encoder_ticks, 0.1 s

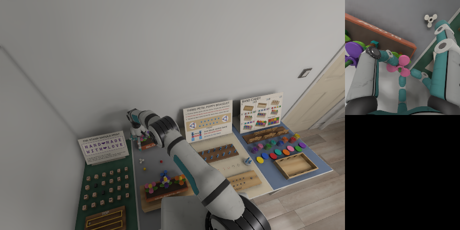R joints -34 77 48 0 54 -45, 647 396 112, 0 0 -100, 20 98 0, 38, tips 0 -27 132, 98 -32 140, 16 22 133, -16 22 133, -98 -31 140. Torso joints 824. Base. Camera 24 186 1009, 69 -4 -73, -5 -100 0
1662,2926,2599,2048,2664,1540,38,0,-27,132,98,-32,140,16,22,133,-16,22,133,-98,-31,140,824,0,0,2048

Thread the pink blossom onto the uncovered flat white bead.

1662,2926,2599,2048,2664,1540,46,0,-32,132,99,-32,140,19,25,133,-19,25,133,-98,-32,140,824,0,0,2048
